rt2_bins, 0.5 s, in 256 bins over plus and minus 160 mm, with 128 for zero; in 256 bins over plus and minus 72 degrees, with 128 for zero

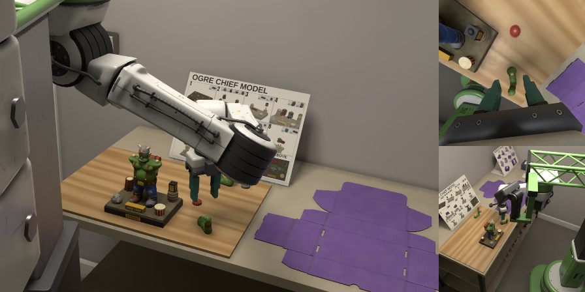R 552 -262 944, 0 0 -100, 43 -90 0, 47. Base. Camera -626 -253 1651, 90 -3 -43, 0 -100 7

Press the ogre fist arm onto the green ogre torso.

0 127 128 122 128 128 128 127 128 128 128
